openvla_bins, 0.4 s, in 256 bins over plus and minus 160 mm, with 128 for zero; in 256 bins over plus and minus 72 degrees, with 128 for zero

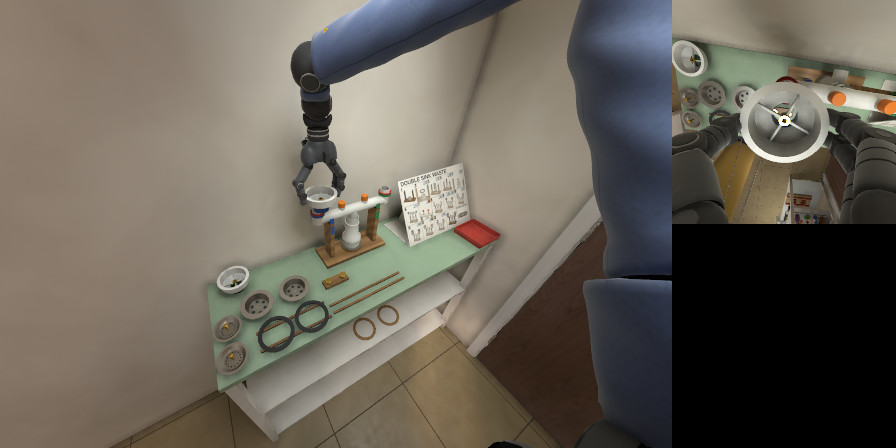R -50 -98 730, -1 79 61, 83 -33 44, 97, tips 0 -62 176, 15 57 178, -15 56 178. Base. Head -8 38. Camera 719, 0 -79 -62

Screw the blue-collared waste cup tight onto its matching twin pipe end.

117 126 149 127 128 128 137 128 128 128 128 128 128 128 128 128 128 128 128 128 128
